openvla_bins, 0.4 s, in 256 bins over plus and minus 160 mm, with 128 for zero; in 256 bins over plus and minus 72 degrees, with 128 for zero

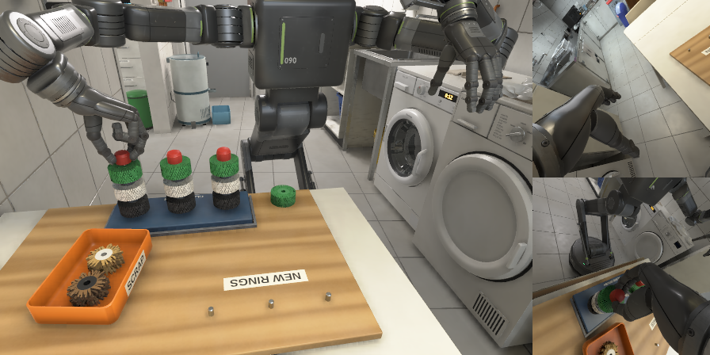R -272 -43 579, -1 87 49, 72 -34 61, 20, tips 15 29 124, 24 65 125, 6 64 125, -10 43 56, -22 42 51. L 371 -160 615, -1 87 50, -20 -49 85, 96, tips 15 12 123, 21 -106 124, 4 -106 125, -13 -107 122, -28 -104 102. Base. Camera 421, 1 -87 -49

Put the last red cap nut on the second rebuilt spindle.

127 128 129 127 202 170 14 128 128 128 128 128 128 128 127 127 128 128 128 128 128 128 127 128 128 128 128 128 255 128 128 128 128 128 128 128 128 128 128 128 128 128 128 128 128 128 128
